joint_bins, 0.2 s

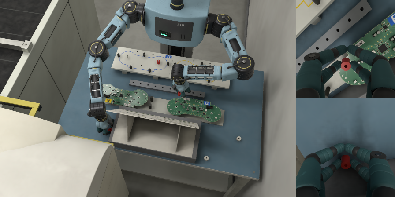R joints 74 31 -90 51 88 -73 -151, 600 -261 12, 1 6 -100, -99 16 0, 0, tips 19 -8 128, 19 5 127, -19 15 131, -19 -15 131. L joints 92 34 -104 121 94 -86 -44, 325 100 103, -16 13 -98, 63 77 0, 0, tips 19 11 128, 19 -5 126, -19 -15 130, -19 16 130. Torso joints 741. Base. Camera 1213 159 1526, -48 -14 -86, -23 97 -3

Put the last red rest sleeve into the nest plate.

131 130 129 132 128 125 130 29 128 125 130 128 133 130 128 133 130 128 123 130 128 128 128 128 128 128 128 32 128 128 128 128 128 128 128 126 128 128 129 128 128 128 128 128
